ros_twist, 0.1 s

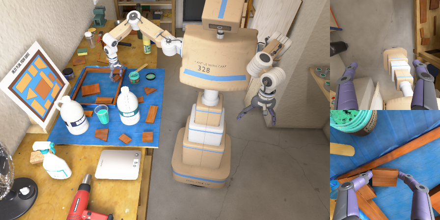R 1 -680 32, 0 0 -100, 94 -35 0, 55, tips 0 -36 146, 0 35 146. L 470 199 284, 0 0 -100, 0 -100 0, 126, tips 0 75 146, 0 -74 147. Base. Camera 1206 -31 1056, -67 -17 -72, -22 98 -3

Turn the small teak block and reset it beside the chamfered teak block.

right_twist: {linear: {x: -0.002, y: 0.004, z: 0.023}, angular: {x: 0.00, y: 0.00, z: 0.00}}
right_gripper: {position: 0.040}
right_thumb: {thumb_x: 0.000, thumb_y: 0.026, thumb_z: -0.002}
right_index: {index_x: 0.000, index_y: -0.015, index_z: -0.003}
left_twist: {linear: {x: 0.000, y: 0.000, z: 0.000}, angular: {x: 0.00, y: 0.00, z: 0.00}}
left_gripper: {position: 0.126}
left_thumb: {thumb_x: 0.000, thumb_y: 0.000, thumb_z: 0.000}
left_index: {index_x: 0.000, index_y: 0.000, index_z: 0.000}
cmd_vel: {linear: {x: 0.000, y: 0.000}, angular: {z: 0.00}}
